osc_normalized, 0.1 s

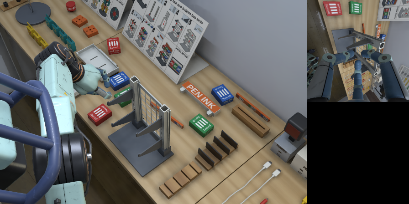R 392 512 1155, 51 -2 -86, 72 -54 44, 21, tips 0 -18 146, 15 9 147, -16 9 147. Base. Camera 36 -184 2062, 39 48 -79, 77 -64 -1

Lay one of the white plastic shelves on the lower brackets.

[0.000, 0.000, 0.000, 0.000, 0.000, 0.000, 0.71, 0.000, 0.000, 0.000, 0.000, 0.000, 0.000, 0.000, 0.000, 0.000, 0.001, 0.008, 0.000]
